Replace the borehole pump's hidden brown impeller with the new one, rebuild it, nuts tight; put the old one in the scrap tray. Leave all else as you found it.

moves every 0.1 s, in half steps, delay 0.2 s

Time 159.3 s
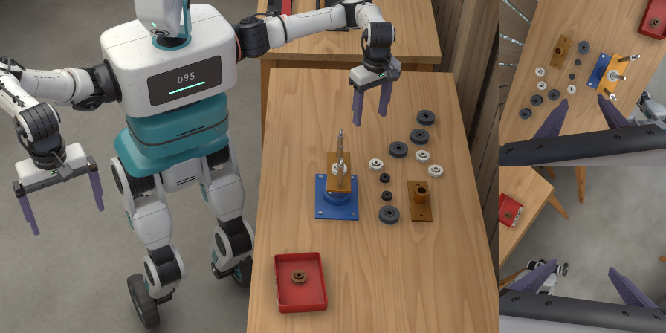C545 R397783495500600500411500455128e357737556 L574820615500600499412500453072e569780684

L574530574502494501500
L572534574500492500500
L571536576501492498500
L569540575501494498500e482516529
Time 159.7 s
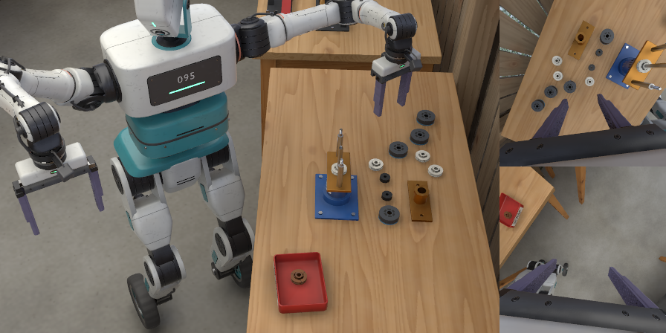C545 R397783495500600500411500455128e357737556 L591826631499600500415499448072e564785696

L570542573501494498500e485514522
L571544571501492498500e490508515
L570546569501492498500e491504512
L565554569501492498500e494504509
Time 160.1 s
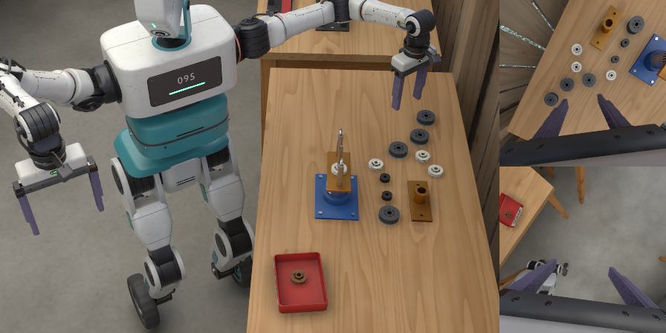C545 R396783495500600500411500455128e357737556 L606835648499600500417499444072e560788703

L564558566501494498500e497502503
L558566560501494498500e501500496
L552572549501494498500e504500491
L536566534501494498500
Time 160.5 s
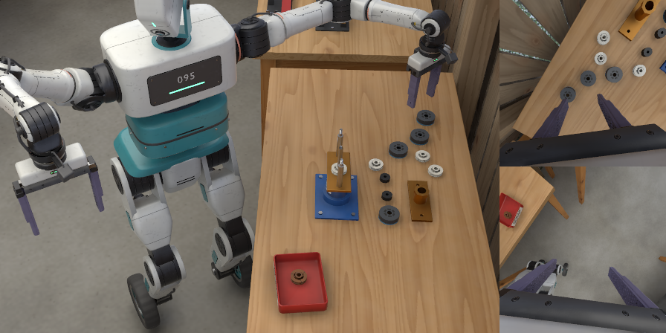C545 R396783495500600500411500455128e357737556 L621846663499600500421499439072e559789705

L519550516499496497500
L507526503
hold
hold
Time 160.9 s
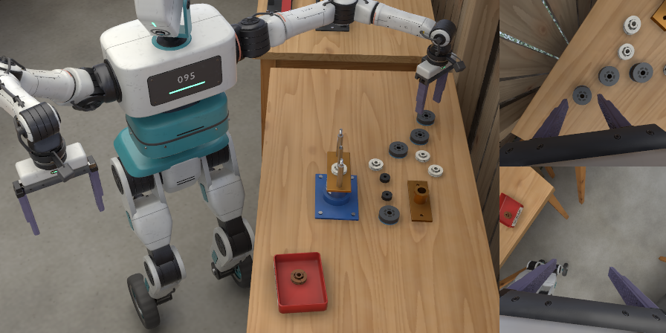C545 R397783495500600500411500455128e357737556 L629860671499600500423499436072e561789703

L500500500
L500502500
L498512499
L498526499
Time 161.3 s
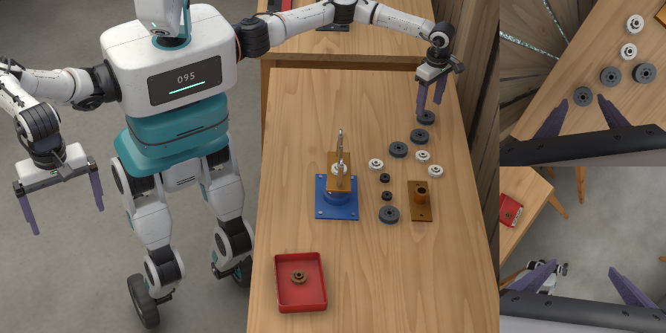C545 R397783495500600500411500455128e357737556 L629861671500600500423500436072e561789703

L500536500
L500542500
L500536500
L500526500
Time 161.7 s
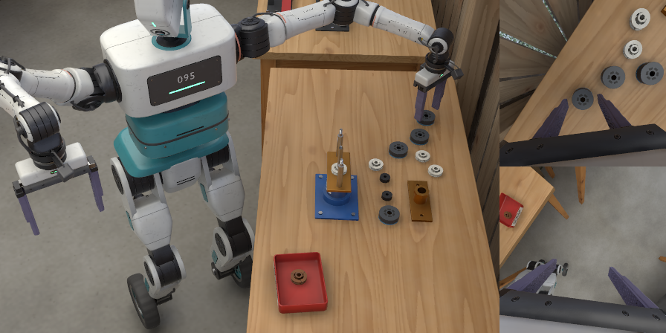C545 R397783495500600500411500455128e357737556 L629867671500600500423500436072e561789702

L500512500
hold
L500500500
L500500500500500500460
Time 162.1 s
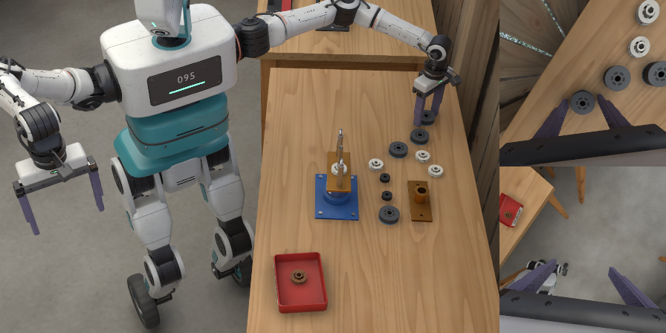C545 R397783495500600500411500455128e357737556 L629872672500600500423500436072e561789701

L500500500500500500460
L500500500500500500460
hold
L500500500500500500460
L500500500500500500490
L500500500500500500490
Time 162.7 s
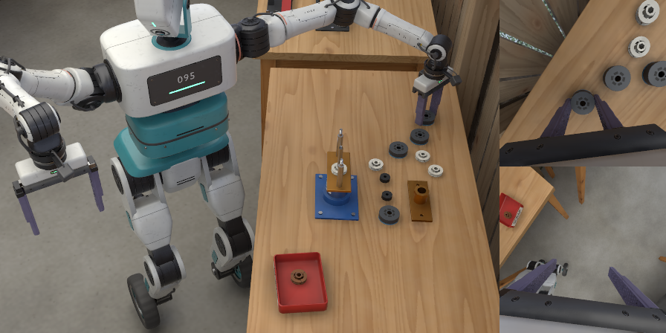C545 R397783495500600500411500455128e357737556 L629872672500600500423500436055e561789701

L500500500500500500490
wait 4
L498482499
L495464496
L483452483
L468446466
L455440452
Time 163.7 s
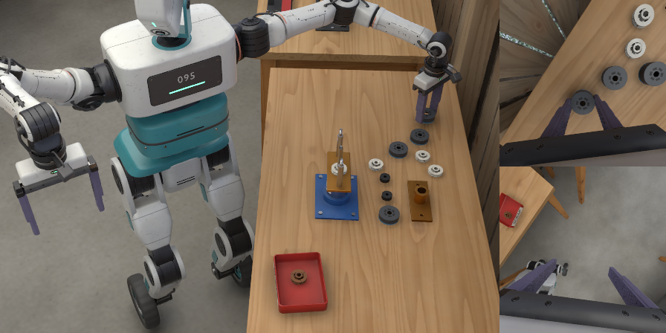C545 R397783495500600500411500455128e357737556 L628868671500600500423500436055e561789703

L446440442
L439442437e497508503
L437446436
L438448434
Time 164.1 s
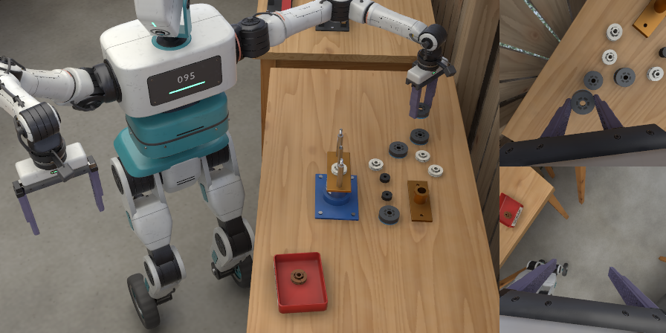C545 R397783495500600500411500455128e357737556 L619856661501600500423501436055e558789706

L436450434
L437452432
L437454432
L436454434
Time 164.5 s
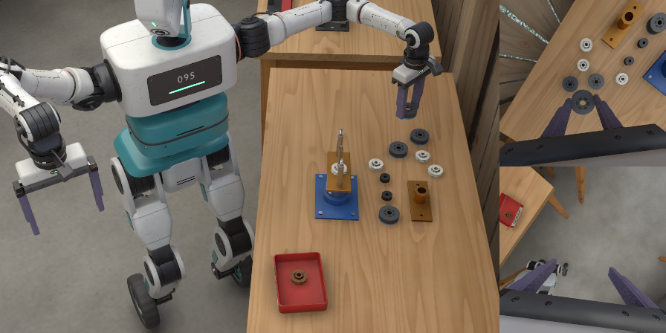C545 R397783495500600500411500455128e357736556 L605844647501600500423501436055e559789705

L434454433
L435456431
L435458431
L433458430
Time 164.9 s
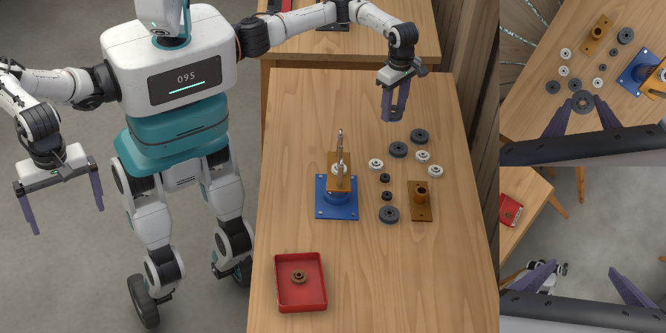C545 R397783495500600500411500455128e357736556 L591834632501600500423501436055e563786699

L434460428
L433462430
L433464430e515466435
L432468428
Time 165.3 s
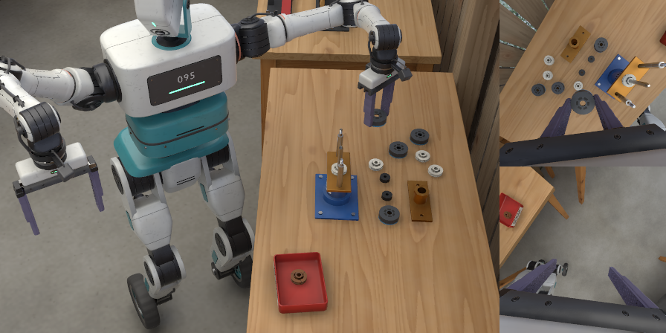C545 R397783495500600500411500455128e357736556 L577824617501600500423501436055e568782687

L432472428
L433482430
L438494434
L458516455
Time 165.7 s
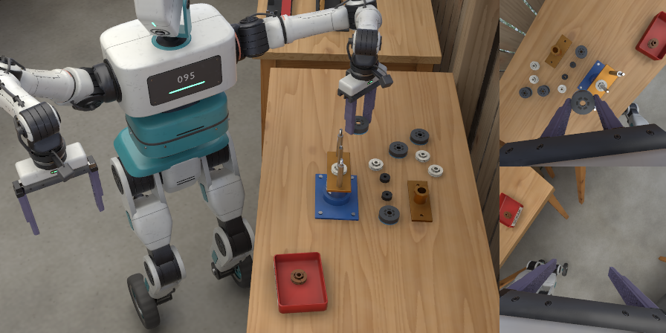C545 R396783495500600500411500455128e357736556 L561817601501600500423501436055e571775671

L479534477
L493540491
L499540497
L500536500
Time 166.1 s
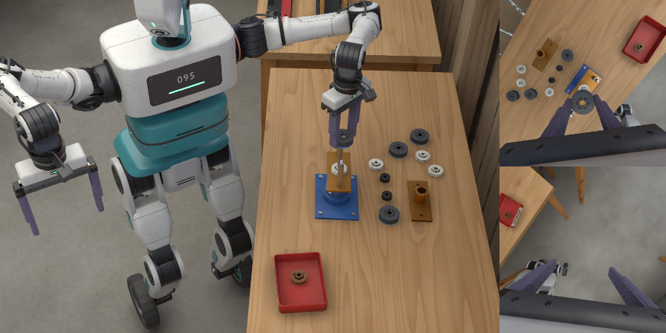C545 R396783495500600500411500455128e357736556 L552820591501600500423501436055e571773661

L499532502
L502518501
hold
L500500500
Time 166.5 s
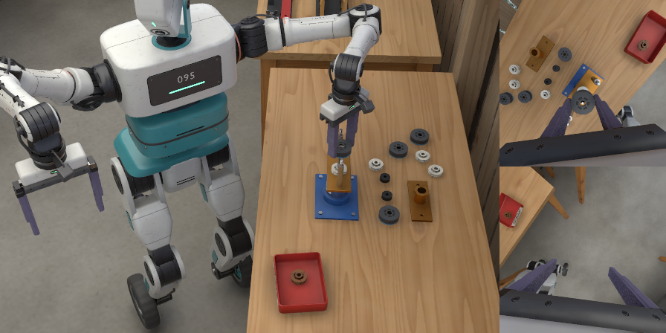C545 R397783495500600500411500455128e357736556 L551828591500600500423500436055e571775662

hold
L500502500
L500514500
L500532500e500504504
L500546500e501504509
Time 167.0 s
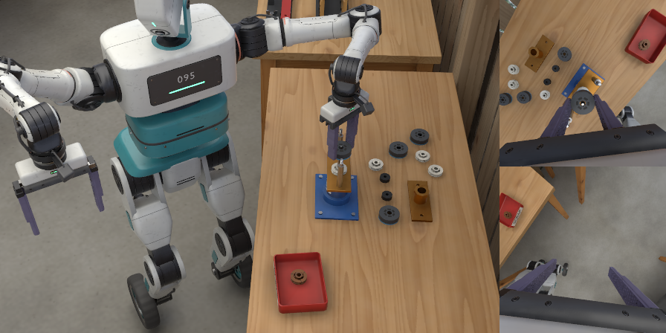C545 R397783495500600500411500455128e357736556 L552829591500600500423500436055e571776662

L500550500e502512507
L500548500
L502544501
L500532500
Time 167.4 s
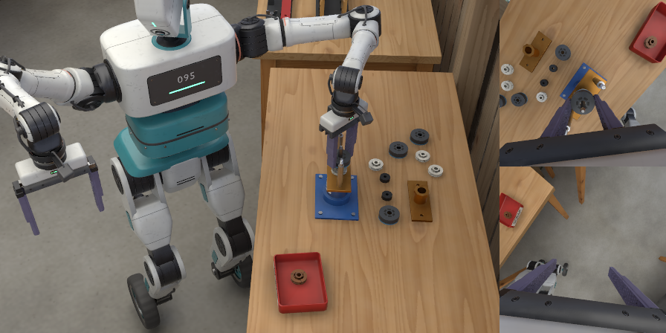C545 R397783495500600500411500455128e357737556 L551838591500600500423500436055e572777663

L500520500500500500517
L500510500
hold
hold
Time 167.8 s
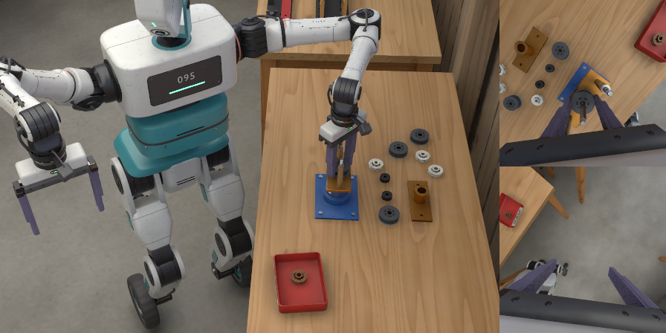C545 R397783495500600500411500455128e357737556 L552845591500600500423500436055e572780663

hold
hold
hold
hold
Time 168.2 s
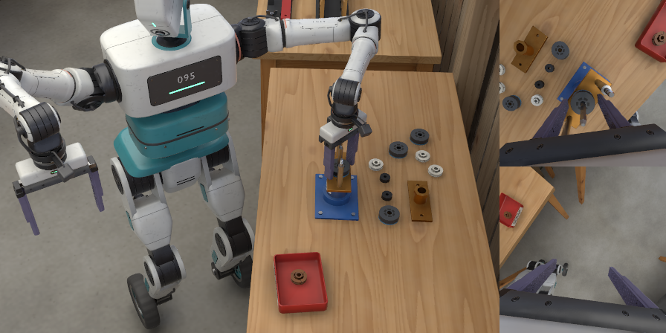C545 R397783495500600500411500455128e357737556 L552846591500600500423500436072e572780663

L500478500
L500456500
L500430500
L500412500500500500486
L500410500
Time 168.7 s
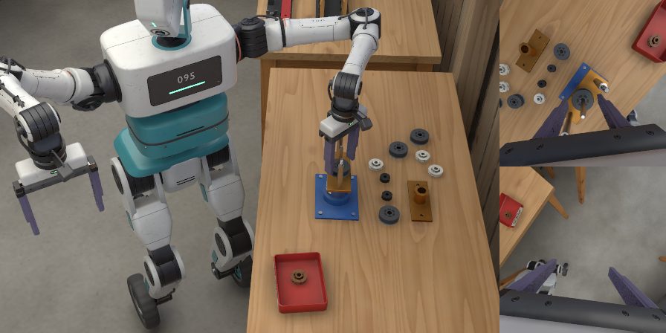C545 R397783495500600500411500455128e357737556 L552839591500600500423500436072e572779663

L506420502
L529446509e498484506
L552476516e499494519
L575504523e500506532
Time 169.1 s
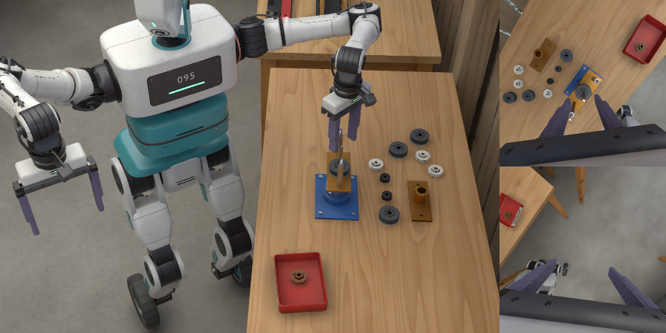C545 R396783495500600500411500455128e357737556 L553820591500600500423500436058e571774661

L590522529
L594532529
L590540527
L588546528
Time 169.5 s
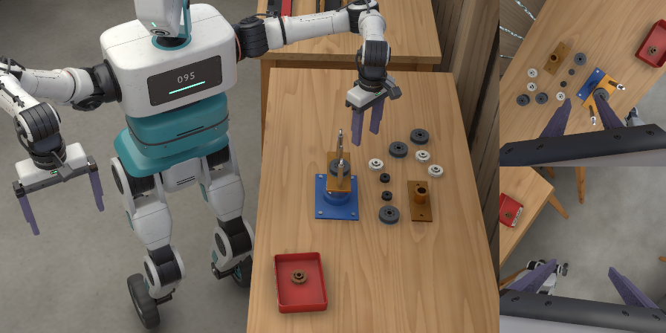C545 R397783495500600500411500455128e357737556 L570822597500600500423500436058e571775668

L588548528
L587548526
L585550525
L584554527
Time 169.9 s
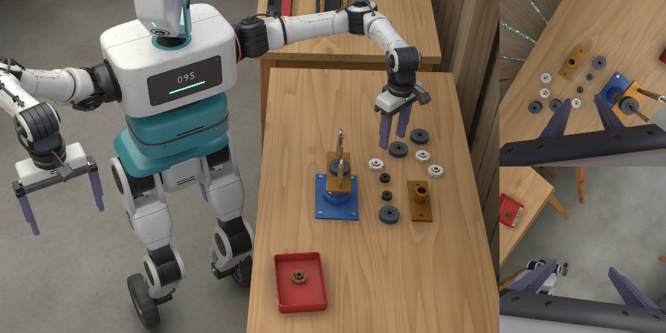C545 R397783495500600500411500455128e357737556 L589832603499600500423500436058e571779673

L582556526
L580558525
L579558523
L575562521
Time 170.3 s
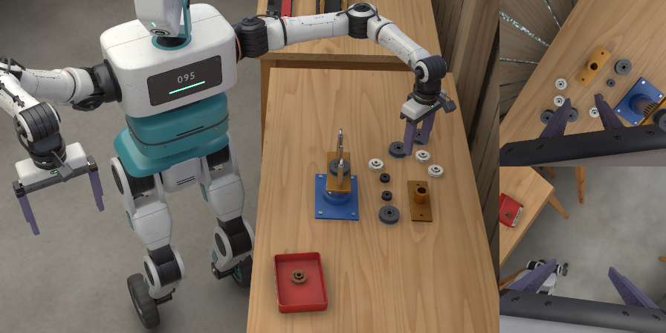C545 R397783495500600500411500455128e357737556 L608844609499600500423499436058e571782674

L566564518e501510470
L547556512e501506475
L527542507
L512524503
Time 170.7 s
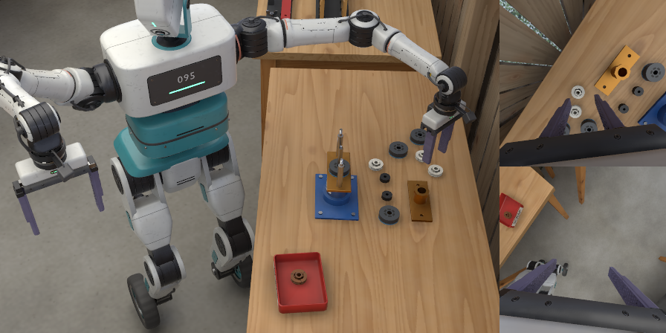C545 R397783495500600500411500455128e357737556 L623858613499600500423500436058e572785668

hold
hold
hold
hold
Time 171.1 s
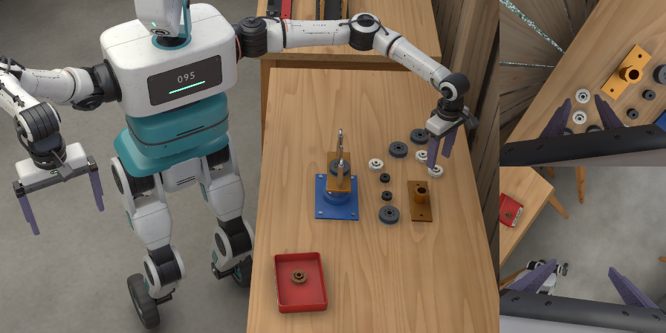C545 R397783495500600500411500455128e357736556 L625862614500600500423500436058e572786666

hold
L500512500
L500524500
L500536500
L500542500
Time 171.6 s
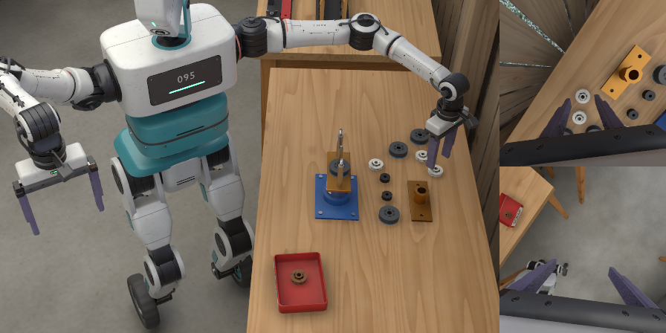C545 R396783495500600500411500455128e357736556 L625863614500600500423500436058e572786666

L500536500
L500524500
L500512500
hold
